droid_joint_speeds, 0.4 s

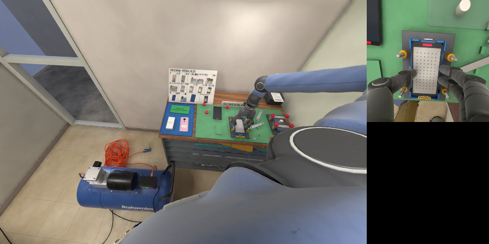R joints 62 89 -95 104 -57 -8 -133, 462 -713 58, 0 0 -100, -55 -83 0, 52, tips 0 -38 177, 15 37 178, -15 37 178. Torso joints 931. Base. Head -28 52. Camera 120 -47 879, 54 -28 -79, -47 -88 0

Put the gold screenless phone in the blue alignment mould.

[0.05, 0.04, 0.08, 0.06, -0.13, 0.02, 0.04, 0.65, 0.000, 0.000, 0.000, 0.000, 0.000, 0.000, 0.000, 0.000, 0.000, 0.000, 0.000, 0.000, 0.000, 0.00, 0.00]
